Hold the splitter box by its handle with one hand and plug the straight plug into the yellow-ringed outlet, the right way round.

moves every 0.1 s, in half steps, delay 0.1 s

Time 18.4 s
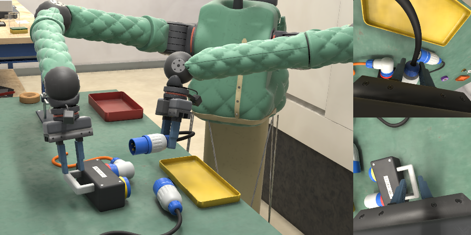C518 R439634550514597478414501450030e401558684 L496629580490593464550473418032e626553606

hold
hold
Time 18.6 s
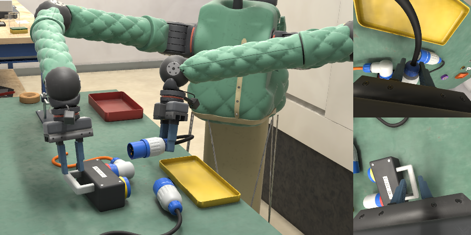C518 R439634550514597478413501450030e401558684 L496631580493592461548469418032e624552606

hold
hold
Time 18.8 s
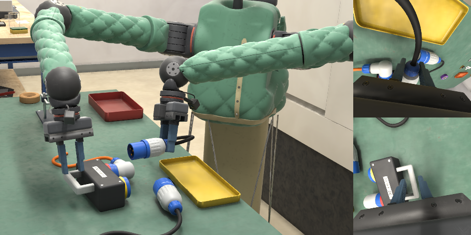C518 R439634550514597478413501450030e401558684 L496631580493591460547468418032e624552606

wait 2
R504496502 L504496502
R505496502
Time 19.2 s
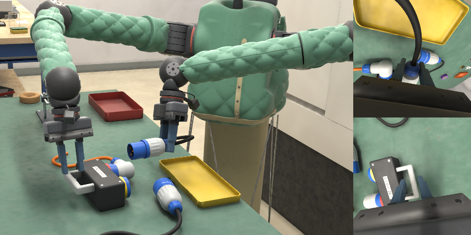C518 R439634550514597478413501450030e401558684 L496631580493592460547468418032e624552606

hold
hold
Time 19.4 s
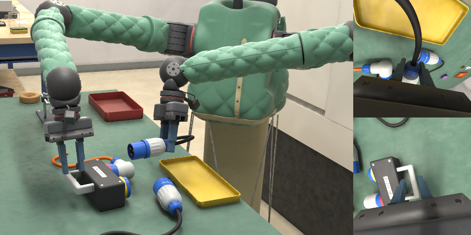C518 R439634550514597478413501450030e401558684 L496631580493592460547468418032e624552606

L502496501
R502498501
R503504499
R506514496
